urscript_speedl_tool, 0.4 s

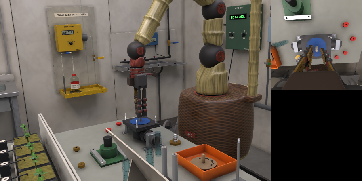R -2 378 1204, 0 100 1, -44 0 90, 30. Camera 513, -1 23 97, 100 5 0

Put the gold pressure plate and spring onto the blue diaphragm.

speedl(in_tool([-0.050, -0.058, -0.076, 0.00, 0.00, 0.00]), a=5)
rq_move(127)
